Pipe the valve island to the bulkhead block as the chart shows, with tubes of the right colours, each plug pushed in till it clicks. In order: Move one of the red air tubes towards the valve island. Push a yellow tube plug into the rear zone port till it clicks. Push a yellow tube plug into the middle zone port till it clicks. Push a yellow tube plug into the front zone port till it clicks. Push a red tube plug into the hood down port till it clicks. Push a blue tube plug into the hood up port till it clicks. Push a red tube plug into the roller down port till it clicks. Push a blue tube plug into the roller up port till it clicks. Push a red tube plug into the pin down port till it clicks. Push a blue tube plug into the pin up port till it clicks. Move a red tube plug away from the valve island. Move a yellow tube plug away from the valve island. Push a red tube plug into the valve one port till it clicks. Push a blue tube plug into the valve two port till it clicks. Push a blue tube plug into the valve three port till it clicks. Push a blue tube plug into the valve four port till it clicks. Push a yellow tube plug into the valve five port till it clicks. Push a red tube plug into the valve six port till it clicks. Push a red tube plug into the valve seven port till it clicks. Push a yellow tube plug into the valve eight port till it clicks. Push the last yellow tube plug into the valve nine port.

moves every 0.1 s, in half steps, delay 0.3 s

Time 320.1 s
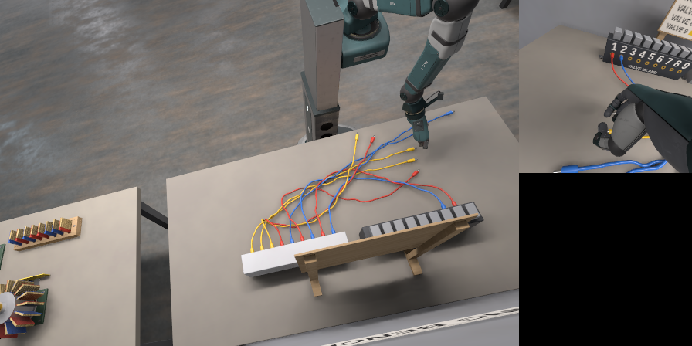C562 R617778409540590517493521402006t517532607i518562608m507543574e597637424

R507508562483468502500
R506508553486472503500
R505506543489478501500
R505504529491486500500
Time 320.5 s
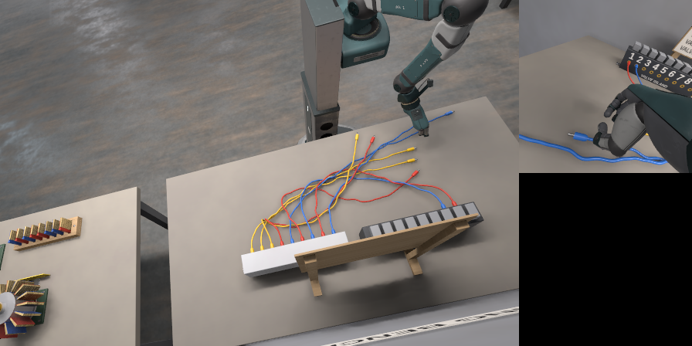C562 R618780423533594513517508402006t517532607i518562608m507543574e605643425

R503504519496490500500
R503502510
hold
hold
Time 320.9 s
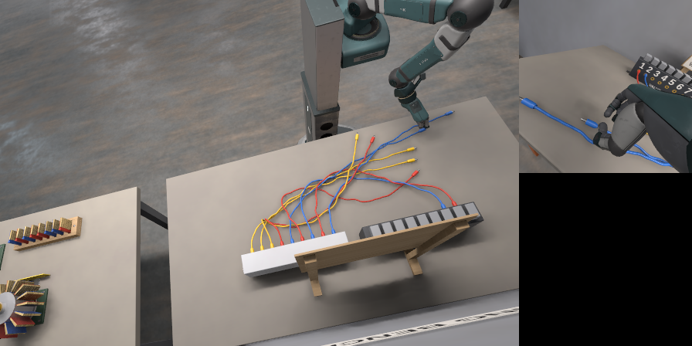C562 R618781430529595510531500405006t517532607i518562608m507543574e611649427

hold
B504500500
B516500500
B532500500
R505502502 B545500501
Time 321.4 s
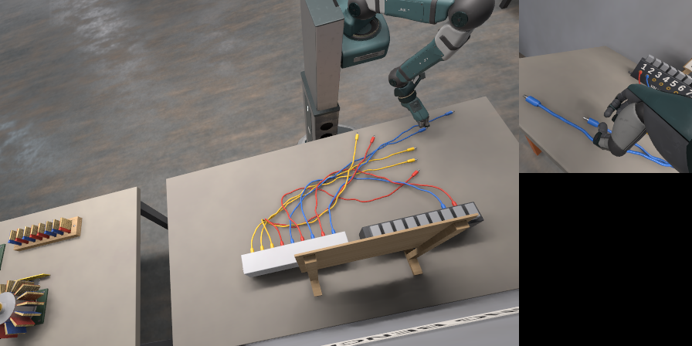C562 R619781431529595510532501405006t517532607i518562608m507543574e612650428

B550500502
B548500501
B538500501
B523500500
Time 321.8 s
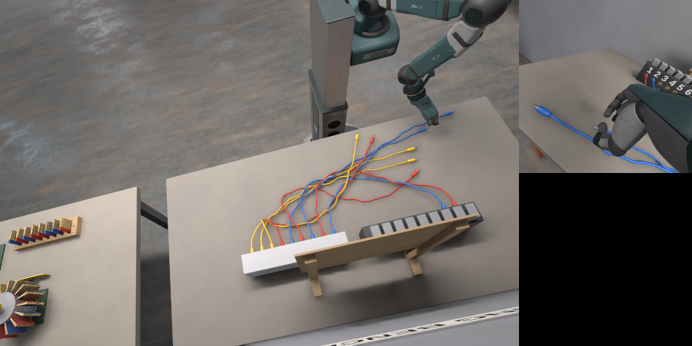C562 R630781433529595510532501405006t517532607i518562608m507543574e624650430

hold
R496498500499500498500
hold
hold
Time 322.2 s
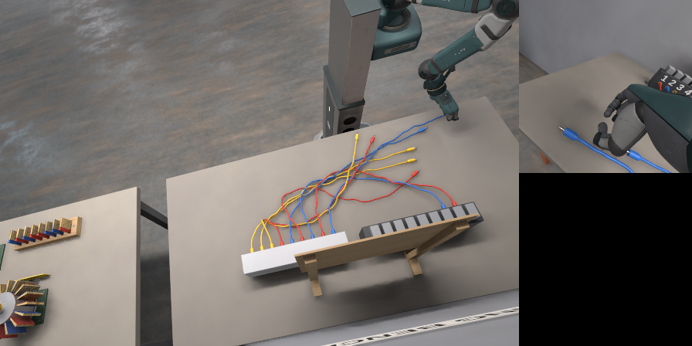C562 R647781436529595510532501405006t517532607i518562608m507543574e640650433

hold
hold
hold
hold
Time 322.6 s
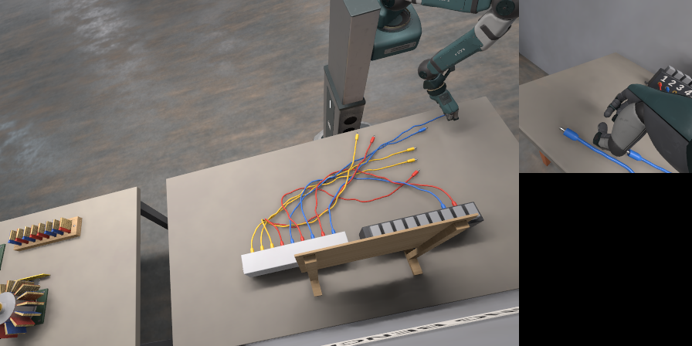C562 R647781436529595510532500405006t517532607i518562608m507543574e640650432

hold
R503510510501500497500
R507522521502500495500
R512534530502500492500
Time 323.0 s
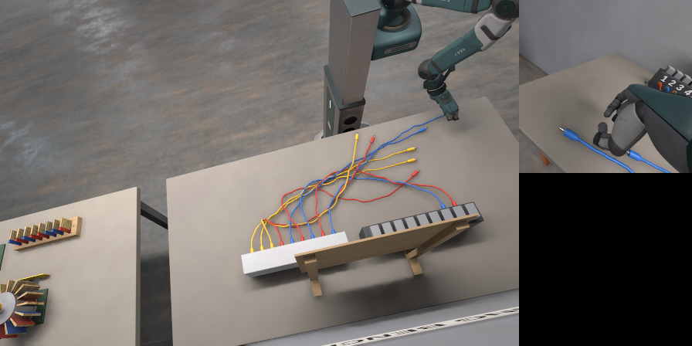C562 R646781436529595510532500405006t517532607i518562608m507543574e640650432

R514540533503500489500
R511540528504500491500
R507538517502500495500
R502532508501500497500
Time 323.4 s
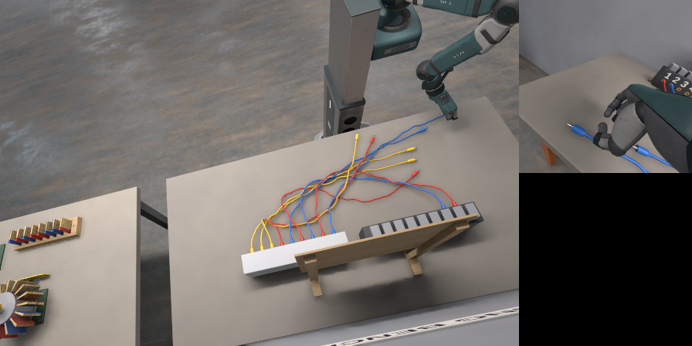C562 R648785440533594511532500405006t517532607i518562608m507543574e644657433

R501526502
R501520502
R500514500
R498510501
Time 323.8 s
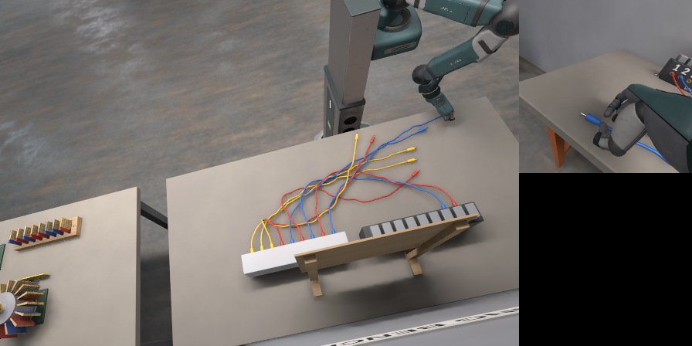C562 R650793444537592513532500405006t517532607i518562608m507543574e648668435

R500508500
hold
Rt500504500i501495500
hold
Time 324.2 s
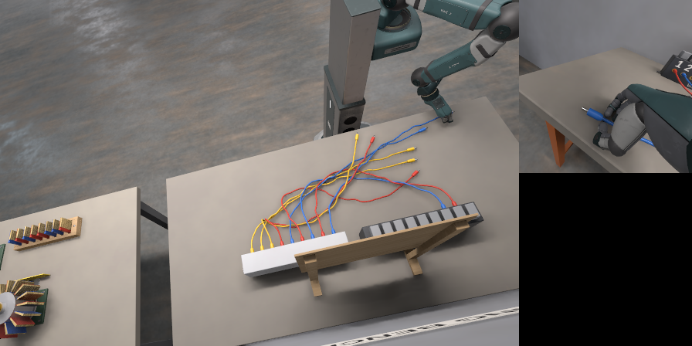C562 R650797444537592513532500405005t518532606i518562608m507543574e648671435

hold
Ri500496500
Rt499502501i500496501
Ri500496501
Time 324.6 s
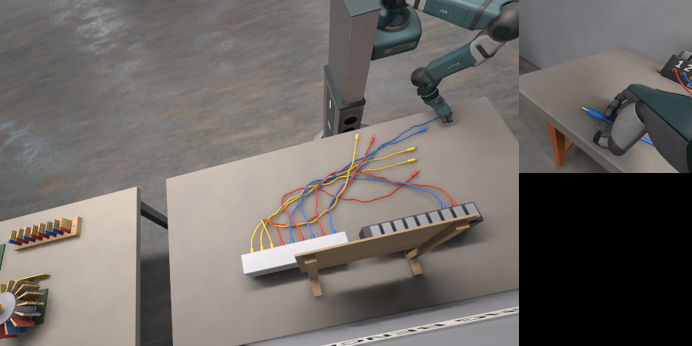C562 R650797444537592513532500405002t518534606i519558607m507543574e648672435

Rt499497500i500496500
Ri500495500
Ri501495499
Ri501496499
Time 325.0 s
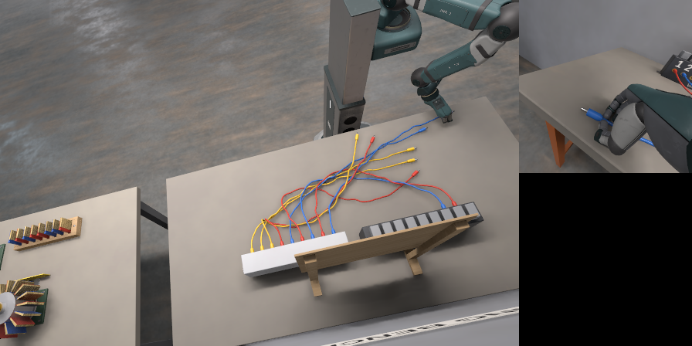C562 R650797444537592513532500405000t518536606i519555608m507543574e648671435

Ri501496499
Ri499500500
Rt499503499i500497498
Rt500507498i501494497m500500497
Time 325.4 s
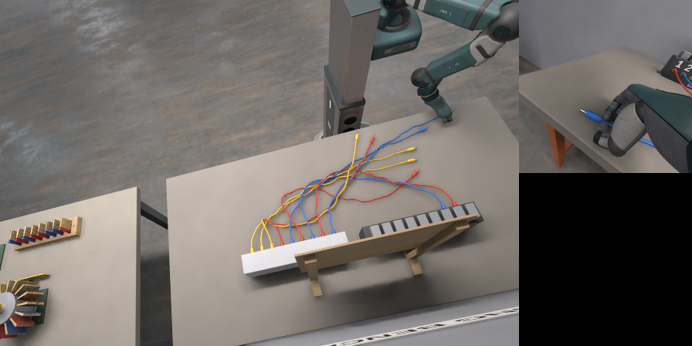C562 R650797444537592513532500405000t518533606i519552608m507543574e648672435

Rt500509497i501492496
Rm500500497
Rt500508496i500491495m500500497
Ri497493495m500500497
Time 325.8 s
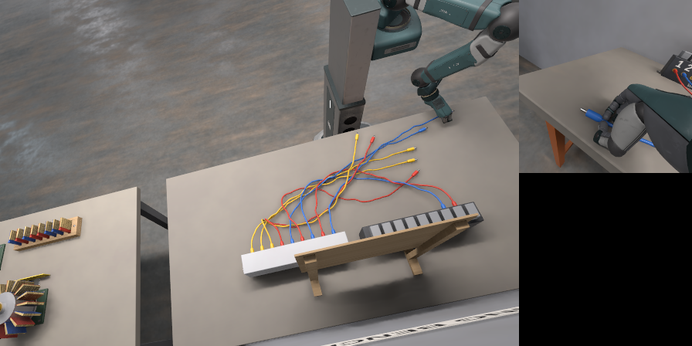C562 R650797444537592513532500405000t518534606i519551607m507543573e648672435

Rt499509496m500500497
Ri501491495m500500497
Ri502491495m500500497
Rm500500497
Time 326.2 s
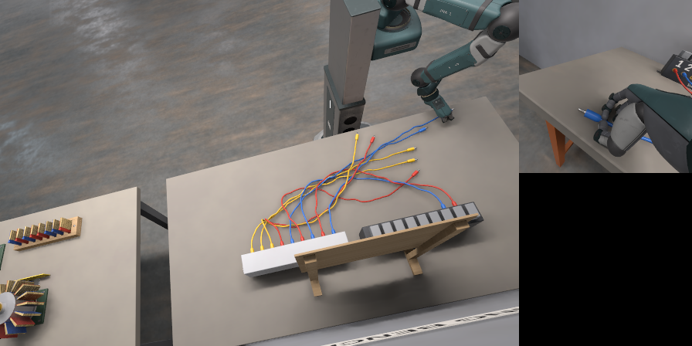C562 R650797444537592513532500405000t519535606i521551607m507543569e648672435

Rt500510495i502490494
Rt501514493i503487491m500501498
R500502500
R500496500
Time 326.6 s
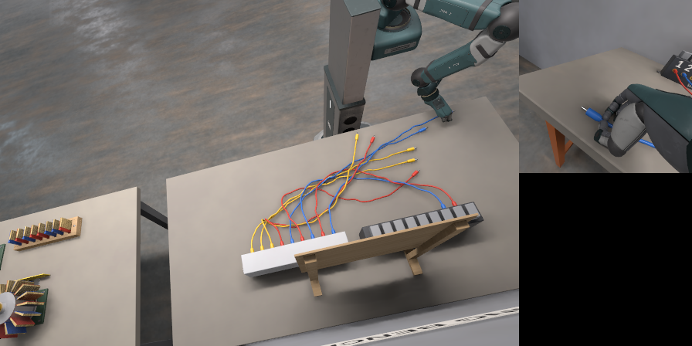C562 R650797444537592513532500405000t519535606i519551607m507544565e648672435

R499488498
R498476496502504499500t501512494i503488492m500501499
R496466493504508498500t500508496i502491495
R495456482508514498500t500506497i502493496
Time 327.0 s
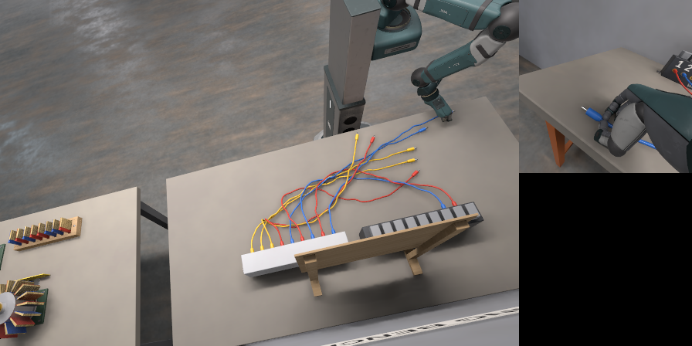C562 R650796444537592513532500405000t519535606i519551607m507544563e648671435

R492448473511520499500
R487448464514526497500t500507497
R483450457516532496500
R480460452516534496500
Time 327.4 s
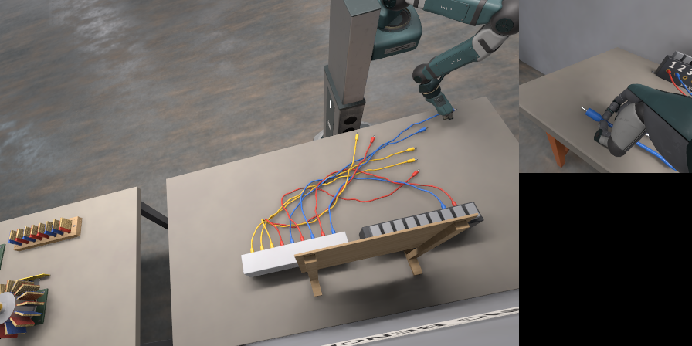C562 R649790442539591513526503404000t518535606i519551608m507545562e646663434

R477470449515534494500
R472478449513534495500
R468482447513534495500
R465488444513534495500
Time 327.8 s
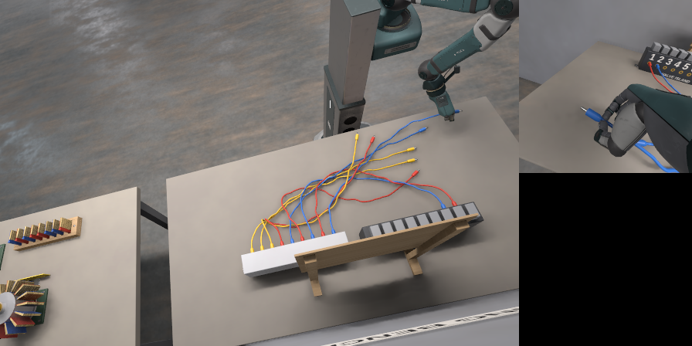C562 R646779433545588514505514401000t518535606i519551608m507545562e637647431

R464490442513536495500
R461494441513536495500t500508496i502492495
R460496440511534494500t500507497
R458496441511534494500
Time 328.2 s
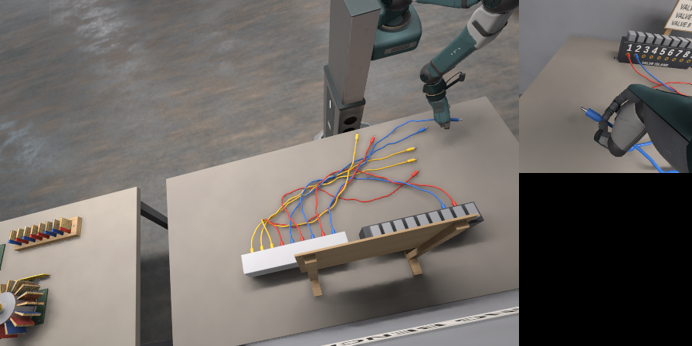C562 R641775422552585511481524405000t518535606i519551608m507545562e627639428

R456498437511536494500
R454500436512536493500
R454500436512536493500t500508496
R453502435511534494500t500509496i502491494
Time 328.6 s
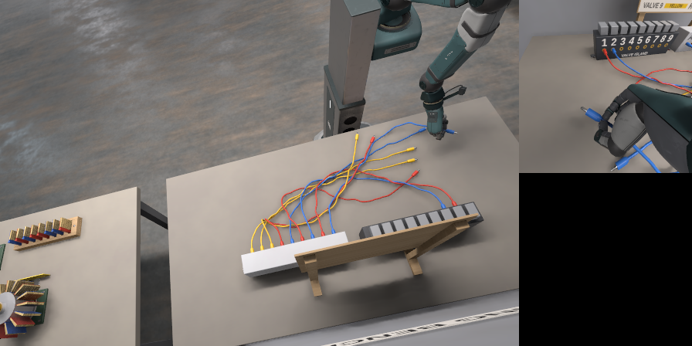C562 R633774410558582504458533416000t518535606i519551608m507545562e616635425

R452502433511534494500t500511495i502490493
R452504433511534494500t501512494i503488492
R453504430511536492500t501514493i503487491
R453508430511536492500t501515492i503486490
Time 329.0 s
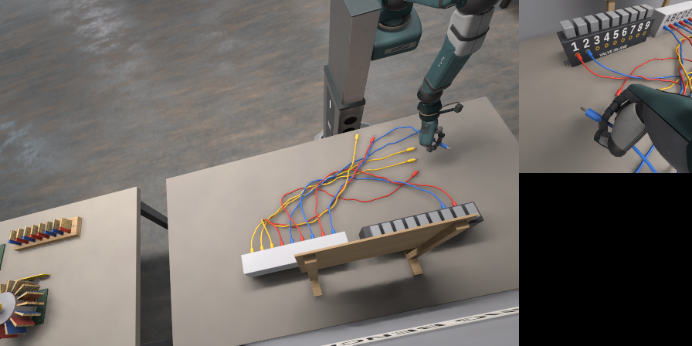C562 R624774396562578495440543433000t518535606i519551608m507545562e607634422

R454510432512534493500
R455514431512534493500
R460520431511534492500
R468530429511534492500
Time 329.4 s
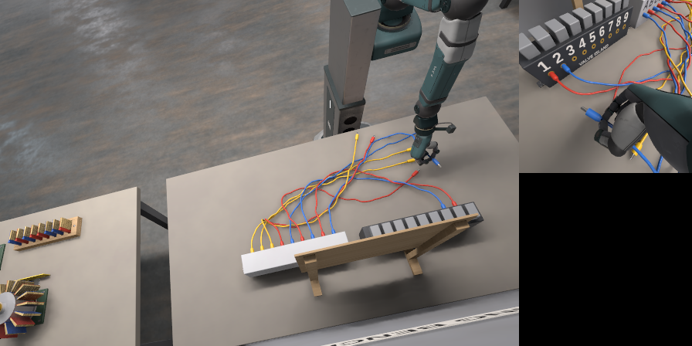C562 R615775381564576485427552455000t518536606i519551608m507545562e599635420

R477536424510532492500
R490534428507520496500
R499524436
R505514447500500500500
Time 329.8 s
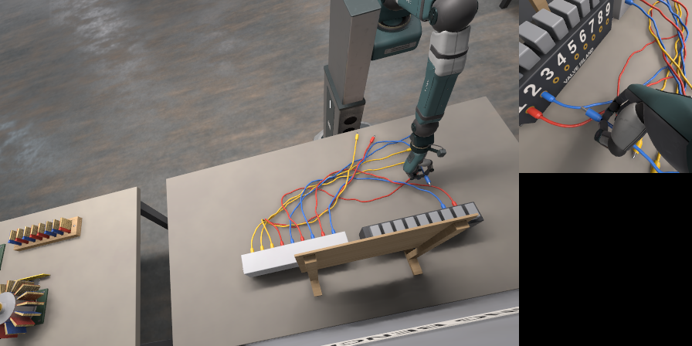C562 R608780365563574475422559479000t518536606i519551608m507545562e594641416

R506506456
R505502468
R503502480t501511494i503489492
R500500488t500510495i502490493
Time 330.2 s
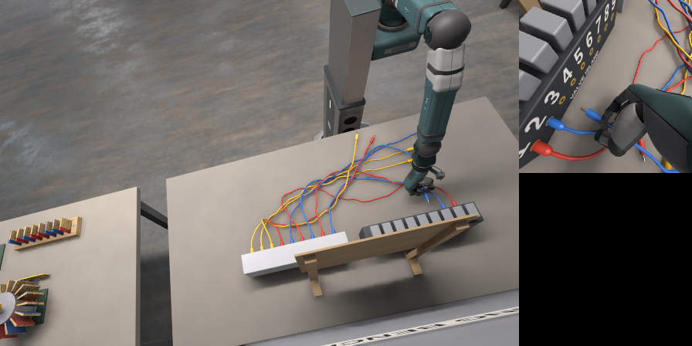C562 R607785351562573473422562488000t518536606i519551608m507545562e594651412

Rt500507497i501492496
R500500500
Ri500492495
hold
